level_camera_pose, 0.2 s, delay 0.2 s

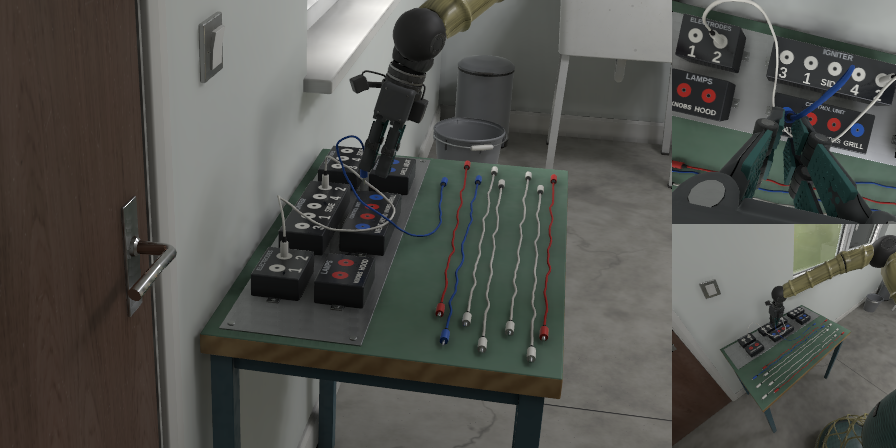R 83 635 1714, -27 96 1, 26 6 96, 12. Camera 802, 1 40 92, 100 -2 0
R521659678473596501526506596012

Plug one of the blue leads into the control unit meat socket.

R521674679470595505520501598000
